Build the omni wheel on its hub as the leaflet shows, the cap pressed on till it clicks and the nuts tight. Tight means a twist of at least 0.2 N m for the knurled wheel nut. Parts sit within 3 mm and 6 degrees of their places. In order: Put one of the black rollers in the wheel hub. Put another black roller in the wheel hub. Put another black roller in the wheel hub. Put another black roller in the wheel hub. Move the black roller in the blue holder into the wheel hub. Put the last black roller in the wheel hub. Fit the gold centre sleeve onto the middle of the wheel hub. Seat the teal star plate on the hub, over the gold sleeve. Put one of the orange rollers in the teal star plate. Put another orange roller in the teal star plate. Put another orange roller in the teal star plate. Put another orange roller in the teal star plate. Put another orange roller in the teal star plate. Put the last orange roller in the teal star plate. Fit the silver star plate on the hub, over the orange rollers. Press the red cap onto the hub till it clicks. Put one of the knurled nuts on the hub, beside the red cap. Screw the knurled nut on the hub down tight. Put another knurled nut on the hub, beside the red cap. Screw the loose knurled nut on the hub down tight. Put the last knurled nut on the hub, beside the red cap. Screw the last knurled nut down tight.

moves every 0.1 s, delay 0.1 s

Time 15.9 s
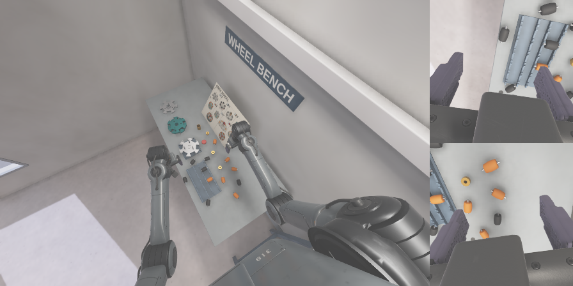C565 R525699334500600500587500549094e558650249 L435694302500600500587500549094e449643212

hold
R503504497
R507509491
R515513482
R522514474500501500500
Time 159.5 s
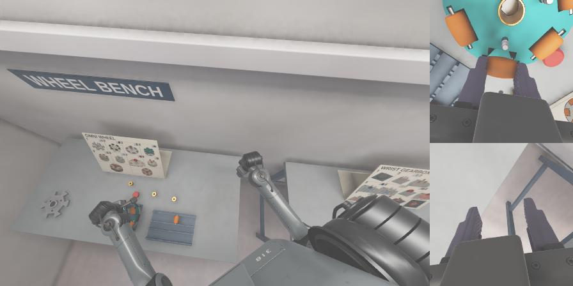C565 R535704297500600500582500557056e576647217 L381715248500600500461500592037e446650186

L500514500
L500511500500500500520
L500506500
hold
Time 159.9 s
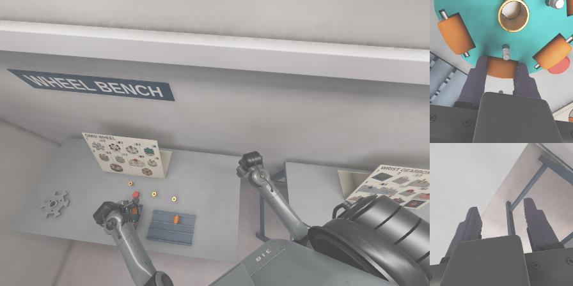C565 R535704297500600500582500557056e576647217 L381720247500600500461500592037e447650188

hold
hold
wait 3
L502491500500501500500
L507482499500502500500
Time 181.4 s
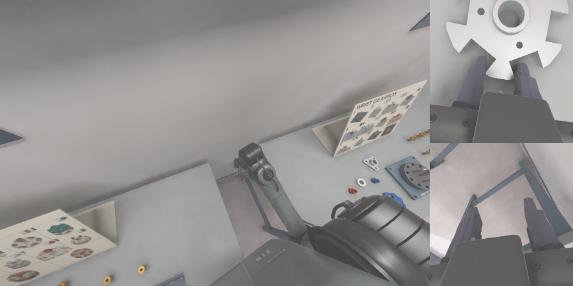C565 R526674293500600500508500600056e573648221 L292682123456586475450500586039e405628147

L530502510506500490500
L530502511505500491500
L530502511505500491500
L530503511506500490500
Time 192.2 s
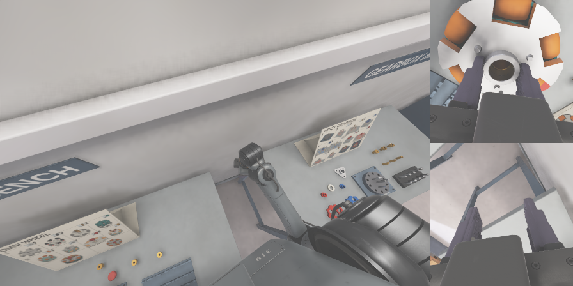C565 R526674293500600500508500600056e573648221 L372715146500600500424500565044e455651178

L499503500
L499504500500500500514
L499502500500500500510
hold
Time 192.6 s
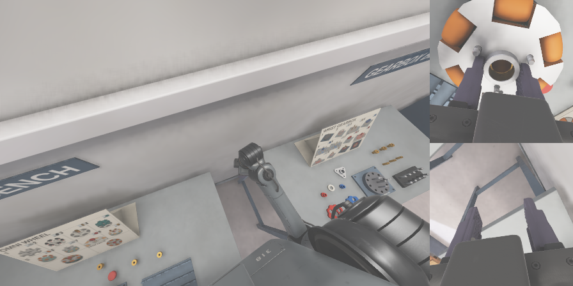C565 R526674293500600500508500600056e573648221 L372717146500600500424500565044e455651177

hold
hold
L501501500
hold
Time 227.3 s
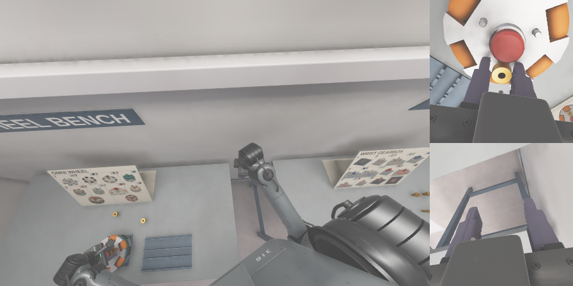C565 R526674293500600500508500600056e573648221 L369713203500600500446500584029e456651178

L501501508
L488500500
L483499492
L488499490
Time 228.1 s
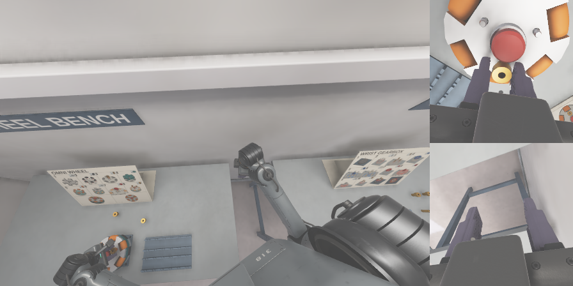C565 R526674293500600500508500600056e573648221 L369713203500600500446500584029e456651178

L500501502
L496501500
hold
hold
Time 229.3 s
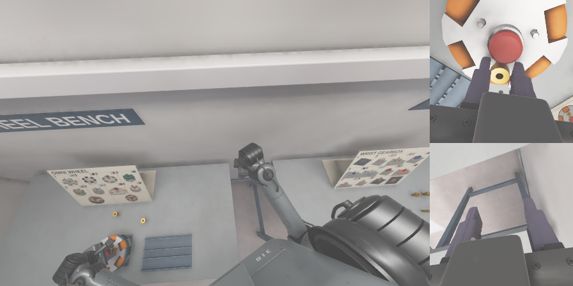C565 R526674293500600500508500600056e573648221 L368713203500600500446500584028e454651178

L518501508
L512501509
L501501507
L488501500
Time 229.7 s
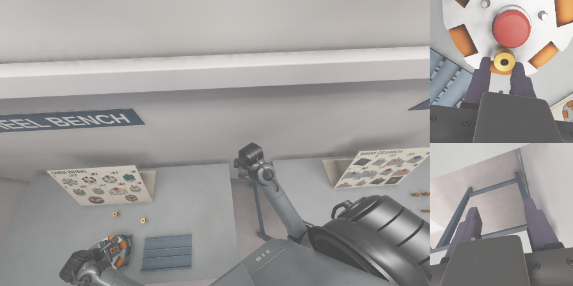C565 R526674293500600500508500600056e573648221 L373713206500600500446500584028e458651177

L483499492
L488499490
L499499492
L512500500
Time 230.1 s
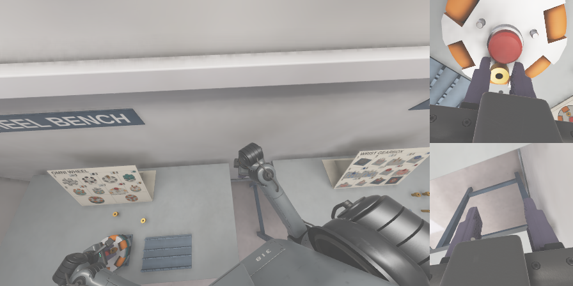C565 R526674293500600500508500600056e573648221 L368713204500600500446500584028e454651178

L518500508
L512501507
L502502503
L497501500
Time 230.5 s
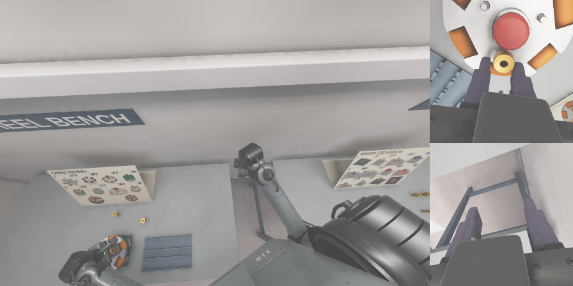C565 R526674293500600500508500600056e573648221 L372713206500600500446500584028e458651177

hold
hold
hold
hold
L499500500500480500506
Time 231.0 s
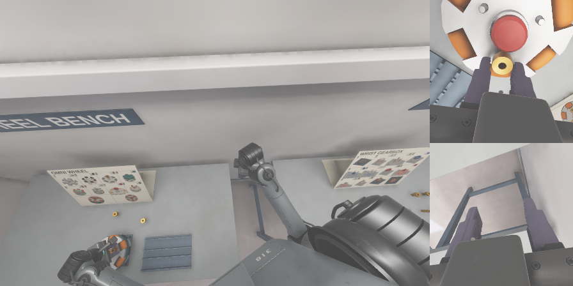C565 R526674293500600500508500600056e573648221 L371713206500600500446500584028e457651177

L497500501500460500500
L497500502500454501500
L497500502500457501476
L499501500500473500500
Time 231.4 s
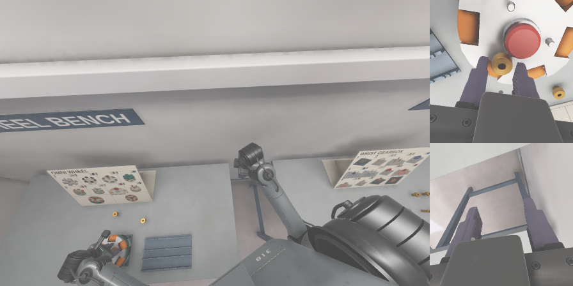C565 R526674293500600500508500600056e573648221 L370713206500600500410500543034e456651177

L499500500
L500500500500499500500
hold
L500500500
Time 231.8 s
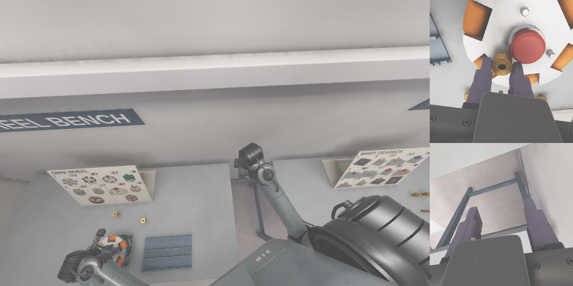C565 R526674293500600500508500600056e573648221 L370713206500600500404500528025e455651178

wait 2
L501500500500514500500
L502500500500527500500
L502500499500532500500
L502500499500533500500
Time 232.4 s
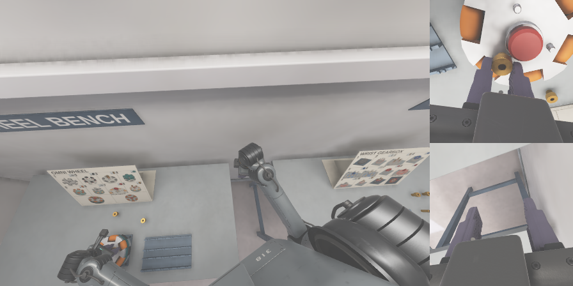C565 R526674293500600500508500600056e573648221 L370713206500600500411500546025e456651177

L502500498500532500500
L501500498500532500500
L501500498500532500500
L501500499500533500500
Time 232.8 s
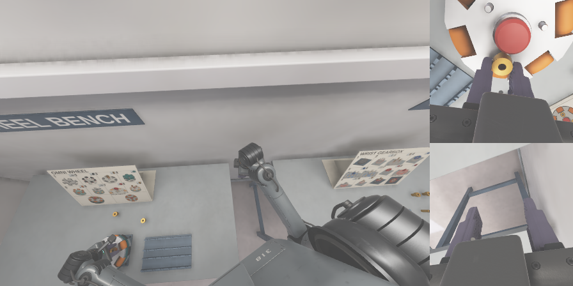C565 R526674293500600500508500600056e573648221 L371713205500600500443500582025e457651177

L501500499499533500500
L500500499500533500500
L499500498500532500500
L500500499500529500500e494500503
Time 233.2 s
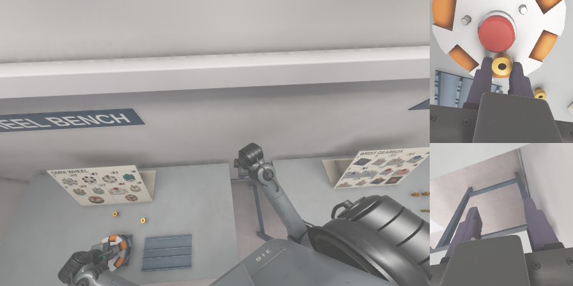C565 R526674293500600500508500600056e573648221 L372713204500600500489500599025e457651177

L500500500500520500500
L500500500500508499515
L500500501500501499508
L500500501500500500500
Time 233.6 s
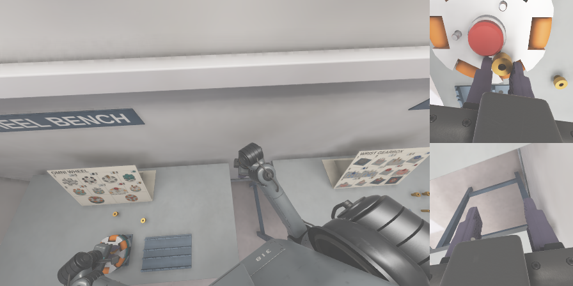C565 R526674293500600500508500600056e573648221 L372713204500600500517500598025e455651178

hold
hold
hold
hold
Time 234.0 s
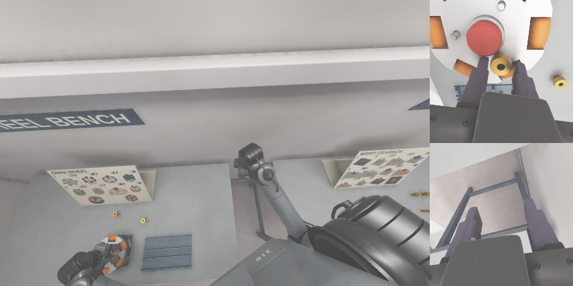C565 R526674293500600500508500600056e573648221 L372713204500600500517500598033e455651178

hold
L502491504500500500513
L506483510500499500500
L514488525500498500500
L521499538500497500500
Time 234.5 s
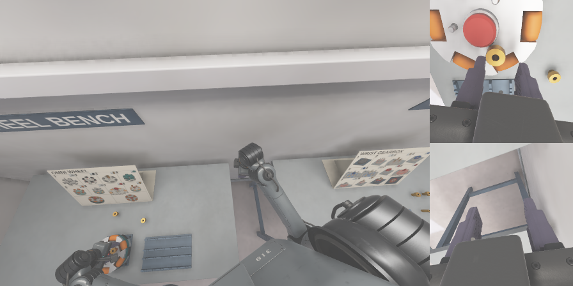C565 R526674293500600500508500600056e573648221 L373708208500600500516500599046e457651180

L524512542500496499500
L523521541500496500500
L521527538500496500500
L519530535501497500500
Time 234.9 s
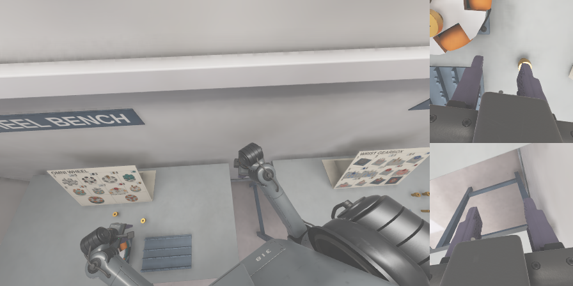C565 R526674293500600500508500600056e573648221 L384715226500600499511501599046e457651176

L514526526501498500500
L509520515
L504511507
hold
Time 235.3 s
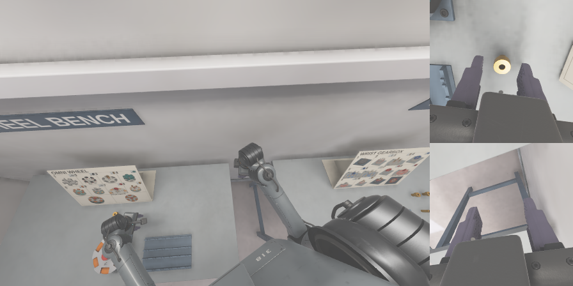C565 R526674293500600500508500600056e573648221 L389725235500600500508500600046e453651174

hold
hold
L500508500
L500515500
L499516500
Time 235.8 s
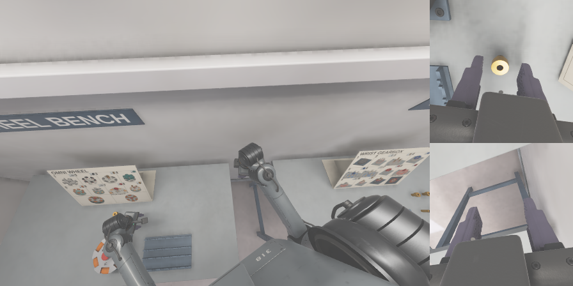C565 R526674293500600500508500600056e573648221 L389726235500600500508500600046e452651174

L499513500
L500508500
hold
hold
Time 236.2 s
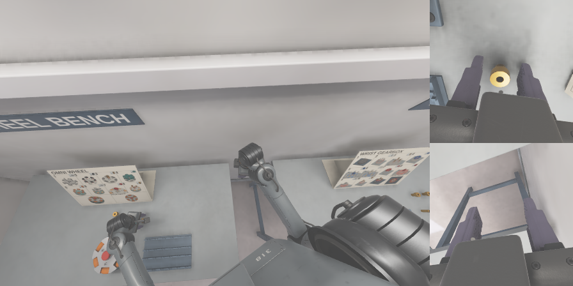C565 R526674293500600500508500600056e573648221 L389732235500600500508500600046e450651174

L500500500500499500468
hold
hold
hold
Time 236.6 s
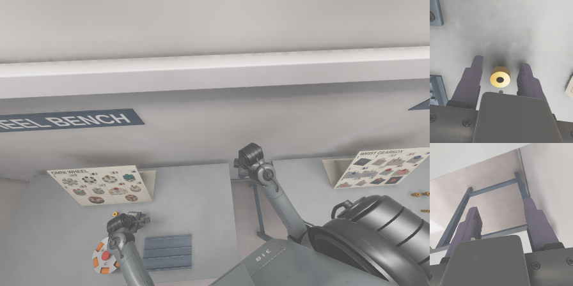C565 R526674293500600500508500600056e573648221 L389732235500600500508500600046e450651174

hold
hold
hold
hold
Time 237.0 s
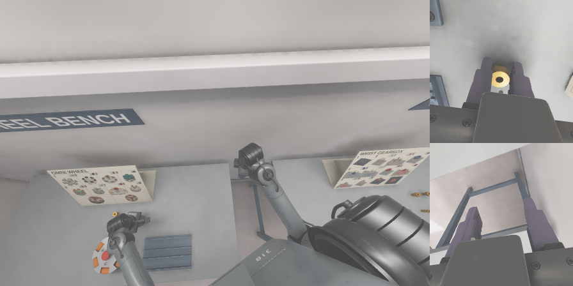C565 R526674293500600500508500600056e573648221 L389732235500600500508500600025e450651174

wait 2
L499490499
L496480497
L488471491
L480466484
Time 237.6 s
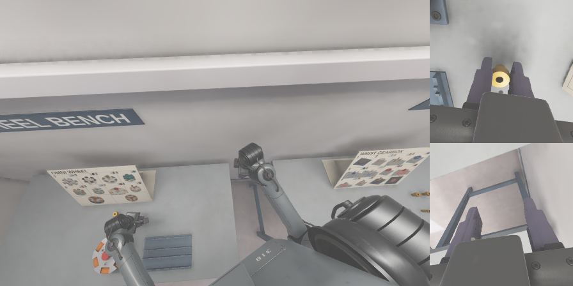C565 R526674293500600500508500600056e573648221 L389728235500600500507500600025e451651174

L475464479
L473466477
L470472474
L466478472
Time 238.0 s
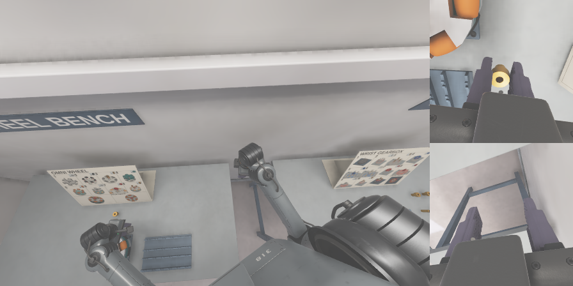C565 R526674293500600500508500600056e573648221 L378713226500600501507499600025e454651179

L463484470
L462490469
L463496469
L466501472
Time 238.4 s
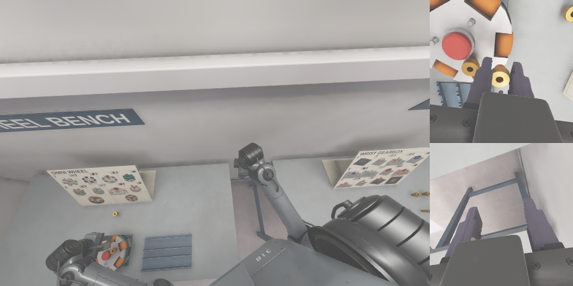C565 R526674293500600500508500600056e573648221 L363706214500600500508500600025e446650184

L477508480500501500500
L488513489
L496509496
L499503499
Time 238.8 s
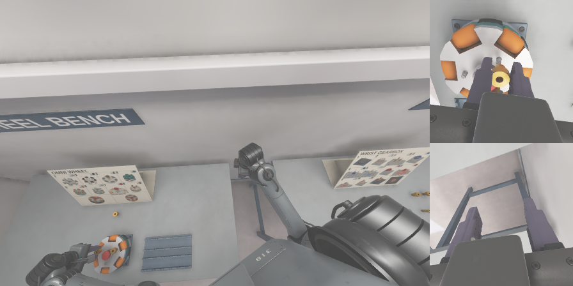C565 R526674293500600500508500600056e573648221 L352709205501600500508500600025e437649183

hold
hold
L501501501499500500500
L501502501
